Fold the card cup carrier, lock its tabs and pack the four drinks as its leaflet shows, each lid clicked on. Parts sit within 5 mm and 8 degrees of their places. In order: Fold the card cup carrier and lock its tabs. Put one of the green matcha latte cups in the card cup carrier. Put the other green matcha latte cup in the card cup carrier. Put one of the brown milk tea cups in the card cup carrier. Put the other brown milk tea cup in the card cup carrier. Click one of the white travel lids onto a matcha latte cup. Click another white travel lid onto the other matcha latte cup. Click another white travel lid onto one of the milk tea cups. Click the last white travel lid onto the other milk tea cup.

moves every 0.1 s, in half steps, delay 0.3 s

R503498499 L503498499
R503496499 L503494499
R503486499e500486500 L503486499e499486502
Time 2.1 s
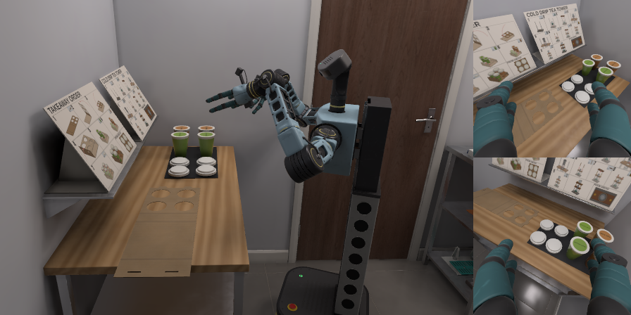C522 R515602682424555466450484585112t519434631i519566631m481566631r481434631e596630732 L490577574424545547555507583111t519566631i519434631m481434631r481566631e555603497

R502472501e500472500 L502470501e500472500
R502454501e500456500 L503454502e499456502
R504438500e496444500 L504438500e494446503
R504434500e494440499 L504434500e491442504
R503432499e494438499 L503434499e491442504
R502436501e497440498 L502438501e495442501
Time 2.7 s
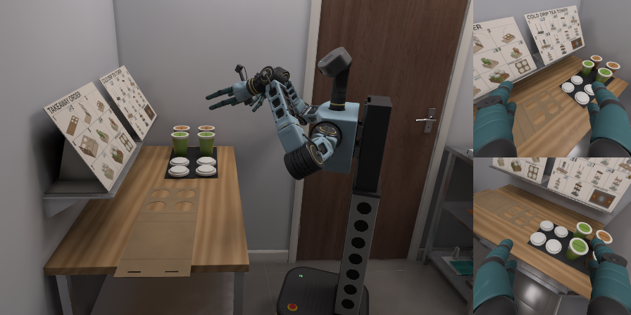C522 R514599682424555466450484585112t519434631i519566631m481566631r481434631e596626732 L490574574424545547555507583111t519566631i519434631m481434631r481566631e555600497

R502438501e500440500 L502438501e500440500
R502438501e500440500 L503436499e499438502
R503442499e502442501 L504440500e501440498
R503440499e500442500 L504438500e500440500
R503440499e500440500 L502440501e500440500
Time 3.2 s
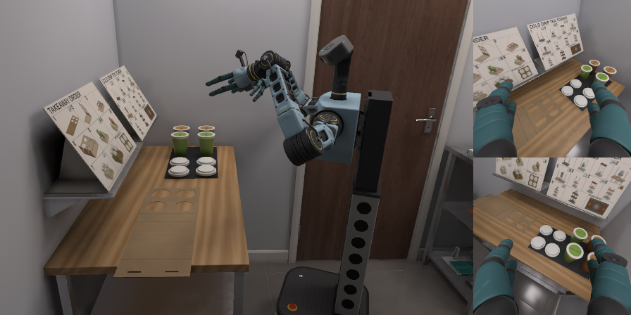C522 R514586682424555466450484585112t519434631i519566631m481566631r481434631e595614732 L490562574424545547555507583111t519566631i519434631m481434631r481566631e554589497

R503440499e500442500 L502440501e500440500
R503440499e500442500 L503442499e500442500
R503442502e500444500 L503442499e500442500
R503448502e503448499 L503448499e504446498
R502460501e507456500 L504458500e509450496
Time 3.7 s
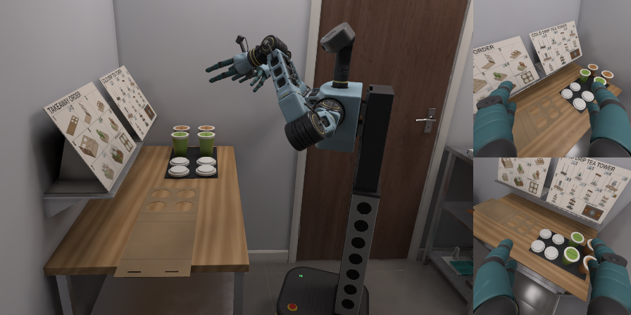C522 R514576681424555466450484585112t519434631i519566631m481566631r481434631e595603732 L490551574424545547555507583111t519566631i519434631m481434631r481566631e554577497

R503474499
R503488499
hold
hold
hold
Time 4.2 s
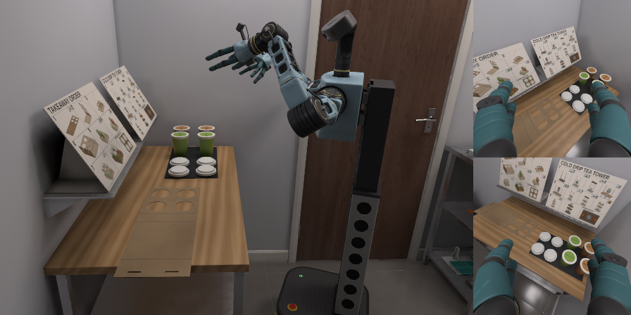C522 R514566682424555466450484585112t519434631i519566631m481566631r481434631e596593732 L490541574424545547555507583111t519566631i519434631m481434631r481566631e555567497

B499502503
B497509512
B493520525
B489531538
L500500479 B485540549
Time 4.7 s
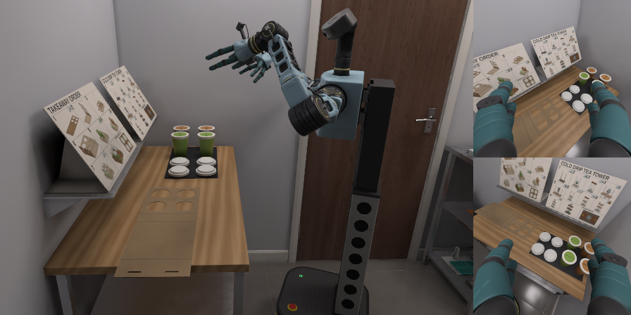C522 R514565681424555466450484585112t519434631i519566631m481566631r481434631e595593731 L490541574424545547555507583111t519566631i519434631m481434631r481566631e556566496

B482547559
B479553567
B477557573
B476560577
B476561578
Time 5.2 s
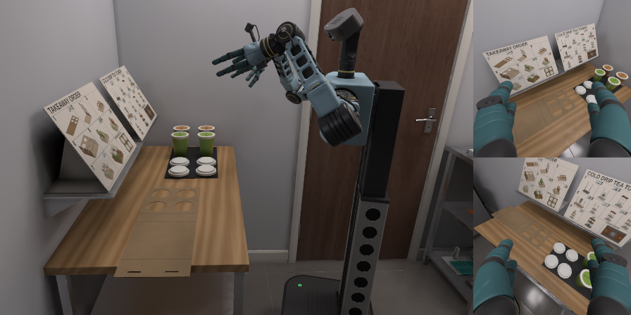C522 R507565653429555456440484578112t519434631i519566631m481566631r481434631e579592708 L496540543419545537544507589111t519566631i519434631m481434631r481566631e575567470

B476559576
B477556572
B479552566
B483546558
B486537547
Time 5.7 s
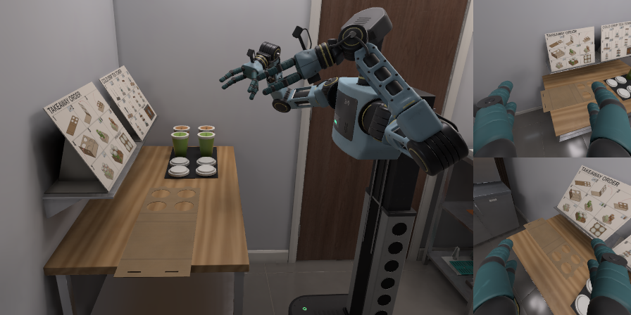C522 R504565581445555437419484557112t519434631i519566631m481566631r481434631e557593661 L527541473412545511516507598111t519566631i519434631m481434631r481566631e618566430

B490528536
B494518523
hold
hold
hold
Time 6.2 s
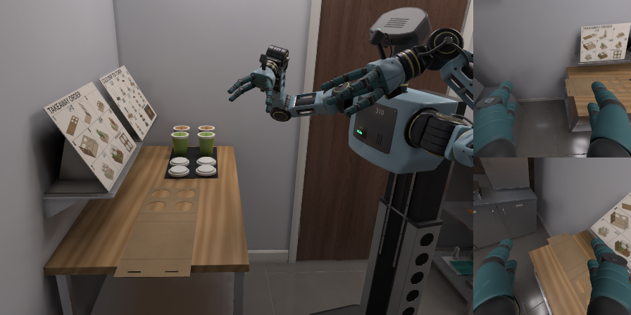C522 R515565535458555428410484540112t519434631i519566631m481566631r481434631e551593624 L558541433411545494496507600111t519566631i519434631m481434631r481566631e655566409

hold
hold
hold
hold
hold
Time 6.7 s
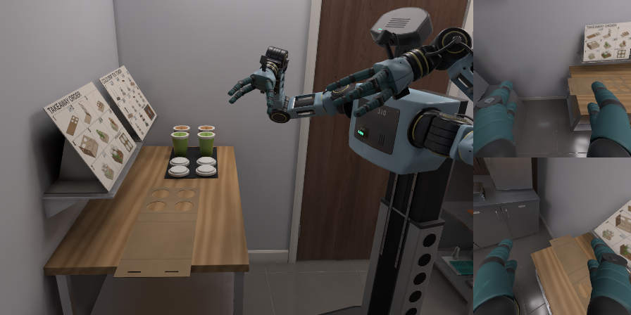C522 R515566533459555427409484539112t519434631i519566631m481566631r481434631e550593621 L559540433411546492495508600111t519566631i519434631m481434631r481566631e659566408

hold
hold
hold
hold
hold
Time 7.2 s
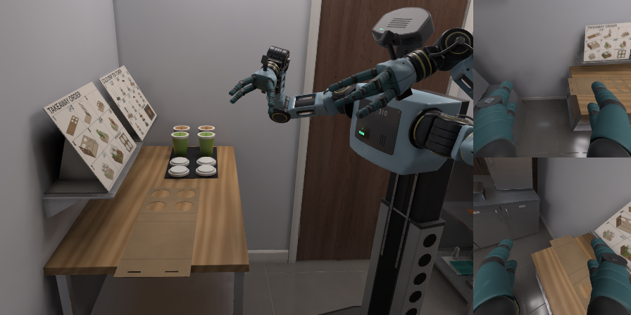C522 R515565532459555427409484538112t519434631i519566631m481566631r481434631e550593621 L560540431411545492495507600111t519566631i519434631m481434631r481566631e659566408

R504500498498500496500
R509500489490498485500e500504500
R517502475477496468500e501504498
R524498458464494447500e501506498
R532492444450492423500e503510499
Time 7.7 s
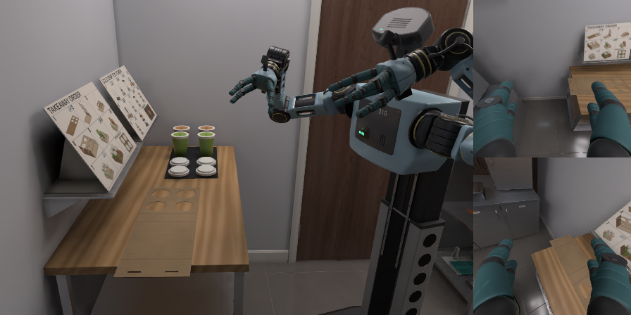C522 R515565532460555427409484538112t519434631i519566631m481566631r481434631e550593621 L560540431411545492495507600111t519566631i519434631m481434631r481566631e659566408

R533480438437494397500e502510497
R529464438426496368500e504514498
R510442446418500338500e505516499
R476422461411504309500e505518496
R428412482406506281500e506520494
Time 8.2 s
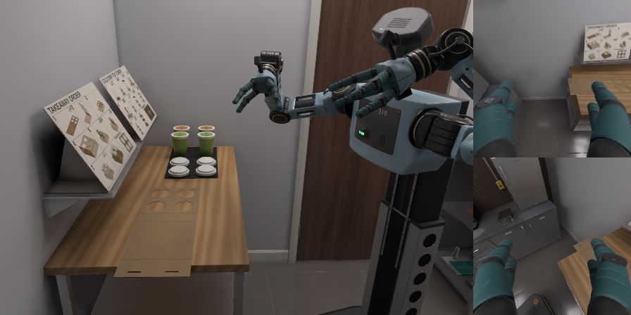C522 R520565523481547414410527534112t519434631i519566631m481566631r481434631e550594620 L560540431411545492495507600111t519566631i519434631m481434631r481566631e659566408

R365418510403508258500e507524495
R301448543398508239500e507524495
R243500574392510226500e508526493
R204576607383512221500e508526493
R193662633371518221500
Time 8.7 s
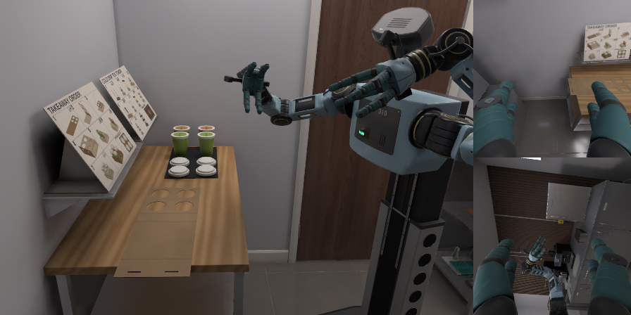C522 R515550515507493401506600493112t519434631i519566631m481566631r481434631e551596619 L560540431411545492495507600111t519566631i519434631m481434631r481566631e659566408

R214746654363528228500
R261814668355542238500
R328852671351556253500e508522493
R401860665352570275500e507520492
R465840650359580300500e505518491
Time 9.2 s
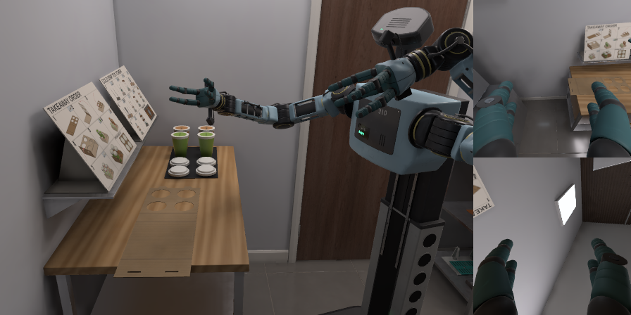C522 R461562534442465427579454460112t519434631i519566631m481566631r481434631e553601618 L560540432411545492495507600111t519566631i519434631m481434631r481566631e659566408

R513800630372588325500e503514490
R547756607387590350500e500512491
R564708585407586373500e500508491
R569662565425576397500e498506492
R563620547444562420500e497502494
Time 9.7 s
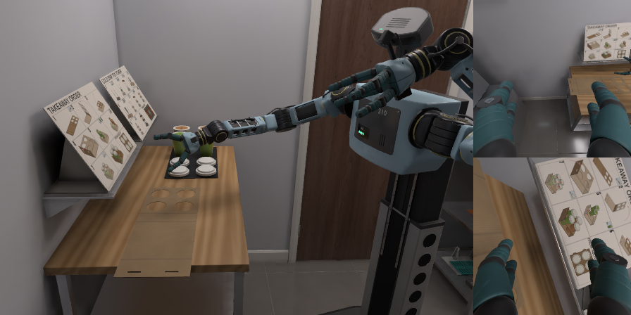C522 R437629565414535464452421538112t519434631i519566631m481566631r481434631e554604618 L560540432411545492495507600111t519566631i519434631m481434631r481566631e659566408

R549582531461546443500
R533548519479528465500
hold
hold
R503502502499502497500
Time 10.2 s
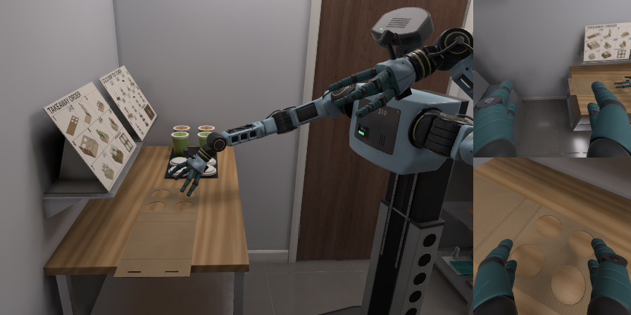C522 R449662577437573472452492588112t519434631i519566631m481566631r481434631e555605617 L560540432411545492495507600111t519566631i519434631m481434631r481566631e659566408

R502498501
hold
hold
hold
hold
R504496500
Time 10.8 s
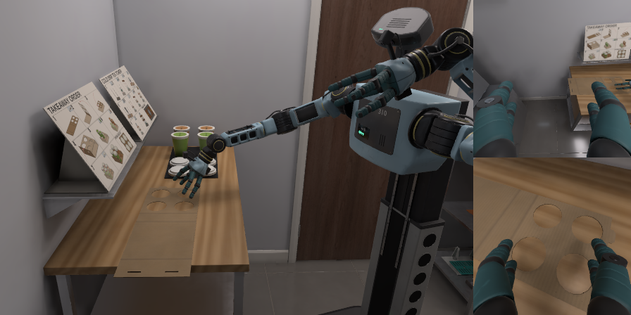C522 R451665579442577473458500591112t519434631i519566631m481566631r481434631e554606617 L560540432411545492495507600111t519566631i519434631m481434631r481566631e659566408

hold
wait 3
L502502501
L494514503502500497500
L482536508506500490500
L464570514513502482500
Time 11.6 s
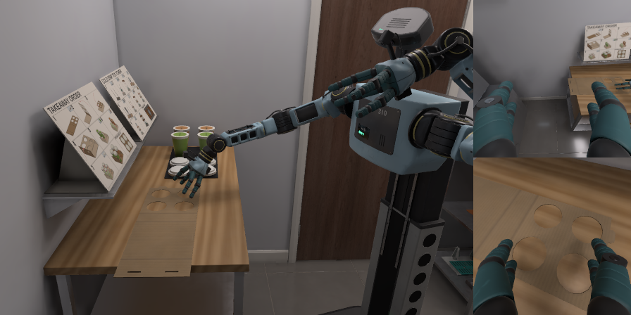C522 R451665579442577473458500591112t519434631i519566631m481566631r481434631e555605617 L560540432411545492495507600111t519566631i519434631m481434631r481566631e659566408

L449610521519502471500
L435650530523502465500
L428684537526502459500
L424710544525502457500
L420728547522504462500
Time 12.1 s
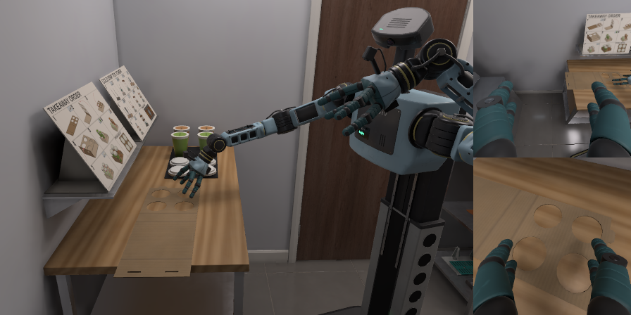C522 R451664579442576473458500591112t519434631i519566631m481566631r481434631e555605617 L554552434416555496496501600111t519566631i519434631m481434631r481566631e656567408

L416742546515506469500
L416754546506510481500e420578507
L420766547496516491500e424602516
L434782547484522500500e434620527
L455786546469526505500e449630537
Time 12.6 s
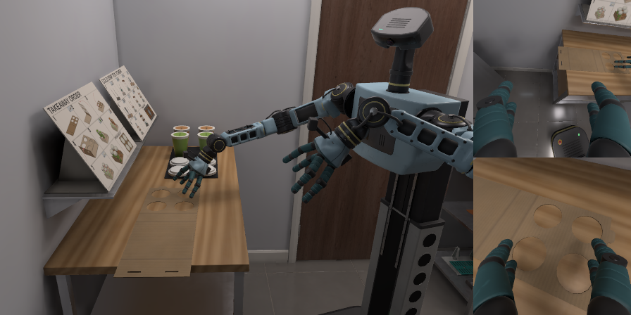C522 R451665579442577473458500591112t519434631i519566631m481566631r481434631e555605617 L538594442433574507497488599111t519566631i519434631m481434631r481566631e644573406

L482772536455528511500e468628544
L504742521439530514500e487620548
L520702505426530517500e503606548
L530660492417528520500e513592546
L535622483412526521500e521580544
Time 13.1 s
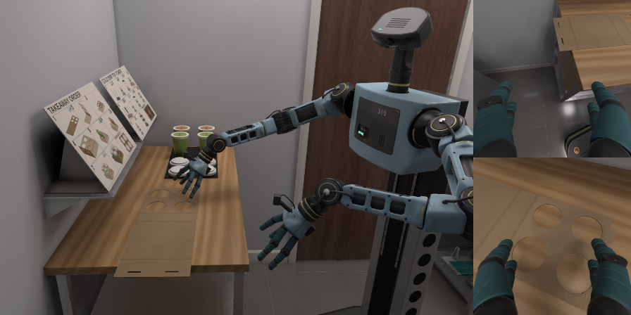C522 R451665579442577473458500591112t519434631i519566631m481566631r481434631e555605617 L526647449434575505511503599111t519566631i519434631m481434631r481566631e631594411

L535590483412526526500
L537562491412526528500
L538540506415528532500
L542524524419528532500e533552539
L542512543426530533500e534550540
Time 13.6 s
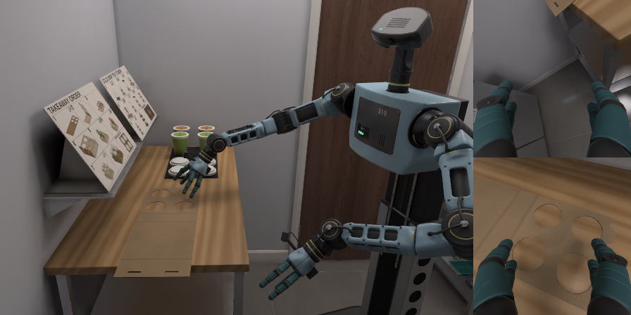C522 R451665579442576473458500591112t519434631i519566631m481566631r481434631e555605617 L531675446424562480524555580111t519566631i519434631m481434631r481566631e633611419

L545502558432532535500e537546540
L548496569439534534500e535540536
L550492577446534534500e534534533
L551490580454532532500e532528530
L551488580463530529500e528524528
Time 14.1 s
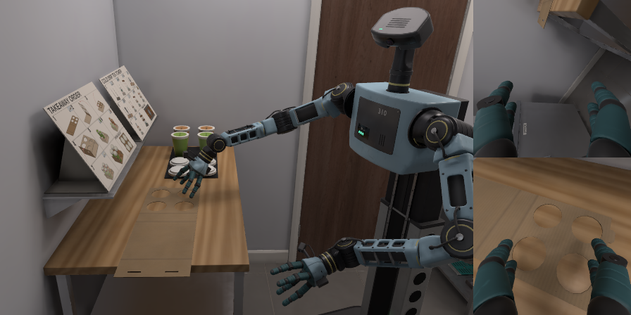C522 R451665579442576473458500591112t519434631i519566631m481566631r481434631e555605617 L538678452409532472521590538111t519566631i519434631m481434631r481566631e640621426

L548488573469526526500e526520524
L544488564475524523500e520514521
L536490553480520519500e516512516
L527492538486514513500
L517496523
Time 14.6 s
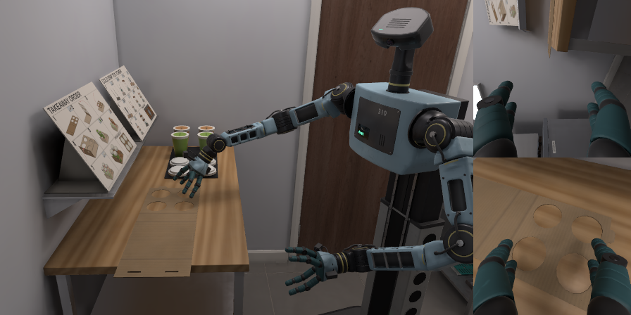C522 R451665579442577473458500591112t519434631i519566631m481566631r481434631e555606617 L547676467401508486507599508111t519566631i519434631m481434631r481566631e646626432

L509498512495504504500
hold
hold
hold
hold
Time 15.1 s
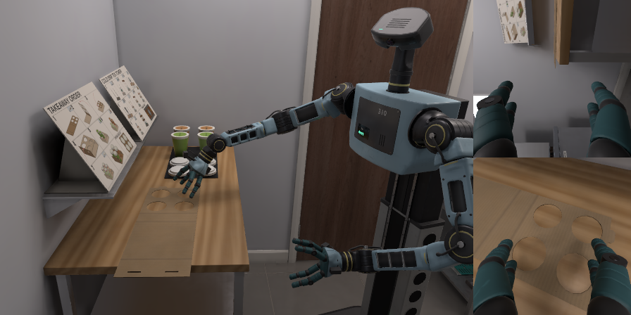C522 R451665579442577473458500591112t519434631i519566631m481566631r481434631e555606617 L551675474400501493501600500111t519566631i519434631m481434631r481566631e648628434

hold
L503498499
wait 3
R500520496t500502501i500496501m500496501r500504501 L479506497t500489500i500511500m500511500r500489500
R498542492t500510503i500485504m500485504r500515504 L455516495502500501500t500488500i500512500m500512500r500488500
R496556491t500504501i500494502m500494502r500506502 L428522493t500489500i500511500m500511500r500489500
R500558493t500511503i500483504m500483504r500517504 L414524493t500489499i500510499m500510499r500489499
R505540496500494500500t500499500i500499500m500499500r500501500 L413520494t500489500i500511500m500511500r500489500
R513522498500488500500t500506501i500490501m500490501r500510501 L421514494t500489500i500511500m500511500r500489500
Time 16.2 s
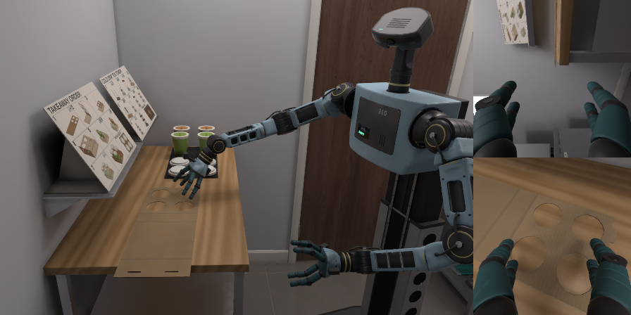C522 R451667578442576473458500591109t519437632i519562632m481562632r481438632e554606616 L549676474400500493500600500099t519557632i519442632m481442632r481558632e647628435

R525508500501480498500t500493497i500512496m500512496r500488496 L433508496t500488500i500512500m500512500r500488500
R540508502501476498500m500513495r500487495 L442504497t500488500i500511500m500511500r500489500
R559506506501480498500m500515495r500484495 L448502498t500488500i500511500m500511500r500489500
R575504506m500510496r500488496 L455498498t500488500i500512500m500512500r500488500
R588500507e550488582 L470498497t500488500i500512500m500512500r500488500
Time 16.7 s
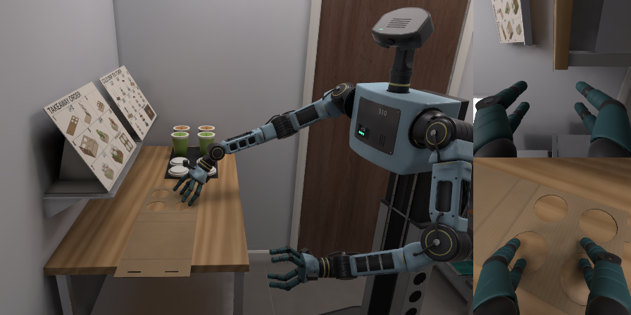C522 R452674577443576470453500588092t519443634i519552634m481553634r481448634e554609612 L533679472400499493499600500067t519541631i519457631m481457631r481543631e636632441

R596500504500496500500r500495498 L485496498t500488500i500512500m500512500r500488500
R600498502500496500500m500501500 Lt500495500i500512500m500512500r500489500
R598498501m500498502r500499500 Lt500496500i500506500m500506500r500494500
R598498501m500496502r500501500 Li500502499m500502499r500498499
R597498503m500495502r500503501 Lt500493498i500507497m500507497r500493497
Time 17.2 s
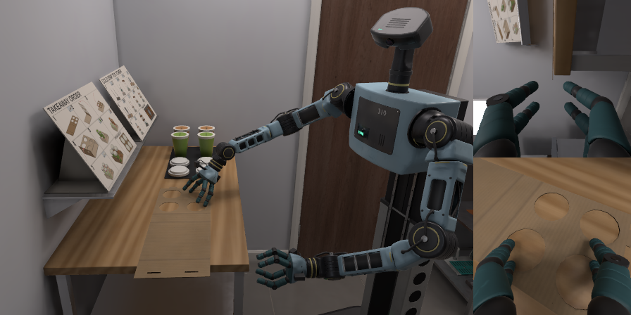C522 R464675579446577466447500585110t519437631i519563631m481568629r481432629e562608625 L525680472400500493500600500032t519522631i519474631m481474631r481526631e631632443

R597498503r500503501 Lt500499500i500502500m500502500r500498500
R597498503r500503501 Lt500501500
R597498503r500503501 Lr500501501
R596498504501496498500
R589500502
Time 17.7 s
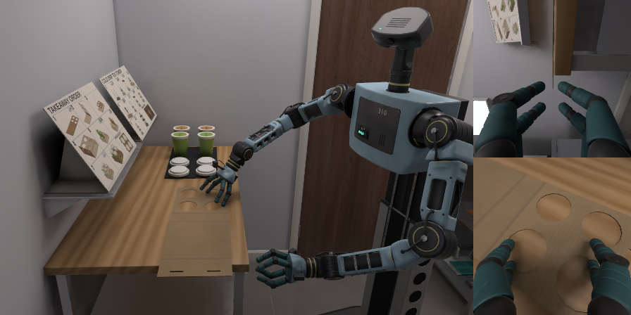C522 R482675580446576465446500584111t519437631i519564631m481565631r481434630e572603638 L525680472400500493500600500016t519515630i519483630m481483630r481517630e631632443

R575500501
R553500500
R531500499
hold
hold
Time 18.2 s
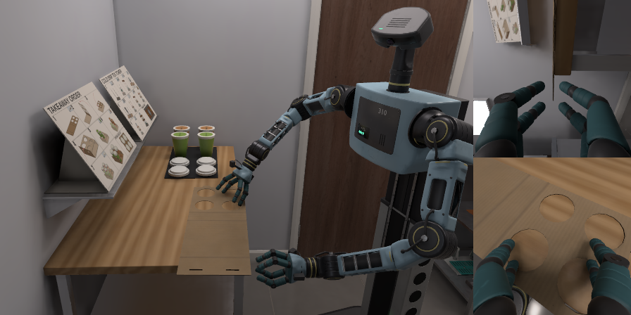C522 R499674581446577465445500584111t519437631i519564631m481564631r481437631e579596645 L525679472400500493500600500020t519518631i519482631m481482631r481518631e631632444

hold
hold
Rr500499500
R504486500t500512500i500488500m500488500r500512500 L497500498500502500500
R507464500 L488502498500504500500
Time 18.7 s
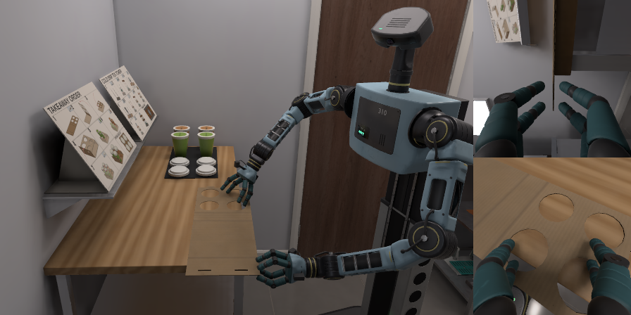C522 R503675581447577465445500583111t519437631i519564631m481564631r481437631e580594646 L525680472400500493500600500020t519518631i519482631m481482631r481518631e631632444

R518452501507498508500t500511500i500489500m500489500r500511500 L486502497
R537458503521496519500t500510499i500490499m500489499r500510499 L489502499
R556472502535492532500t500511500i500489500m500489500r500511500
R570484503545490542500t500511500i500489500m500488500r500511500
R573490500548488548500t500512500i500488500m500488500r500512500e515504506
